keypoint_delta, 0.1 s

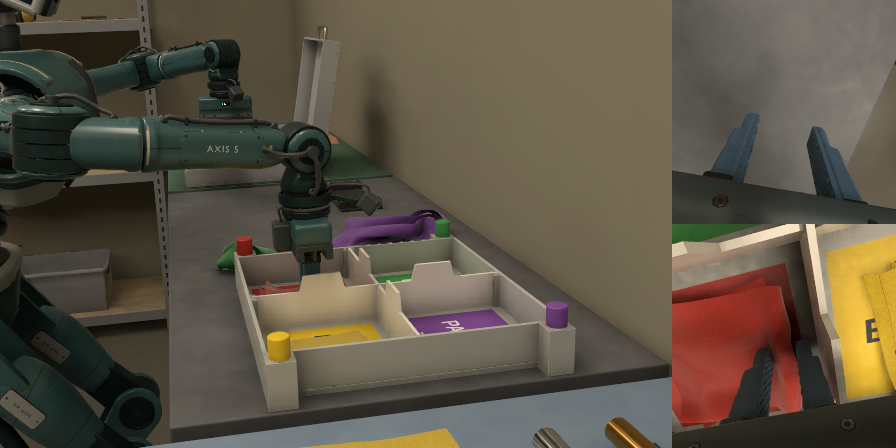R -46 372 1019, 1 100 1, 20 1 -98, 22. L -245 282 1724, -2 100 0, -98 -2 -19, 44. Base. Camera 401, -1 25 97, 100 4 0

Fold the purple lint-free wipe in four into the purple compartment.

R500498499 L500500500 B500500500
